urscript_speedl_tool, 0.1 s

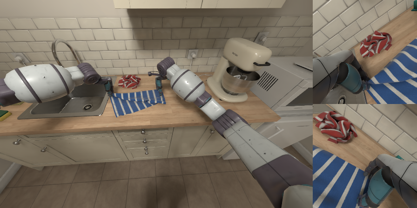R 24 512 662, 2 99 -15, -14 16 98, 65, tips 21 16 153, 30 101 155, 6 100 155. L -338 491 610, 0 100 0, 6 0 -100, 0, tips 21 -43 155, 29 -60 154, 6 -59 154. Base. Head -5 45. Camera 1449, 0 71 71, 100 0 0

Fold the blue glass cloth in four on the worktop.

speedl(in_tool([-0.001, 0.002, 0.010, -0.08, -0.01, -0.01]), a=5) # right
rq_move(113) # right
set_thumb([0.000, 0.000, 0.000]) # right
set_index([0.000, 0.000, 0.000]) # right
set_middle([0.000, 0.000, 0.000]) # right
speedl(in_tool([0.000, 0.000, 0.000, 0.00, 0.00, 0.00]), a=5) # left
rq_move(255) # left
set_thumb([0.000, 0.000, 0.000]) # left
set_index([0.000, 0.000, 0.000]) # left
set_middle([0.000, 0.000, 0.000]) # left
set_base([0.000, 0.000, 0.00])
set_head([0.00, 0.00])
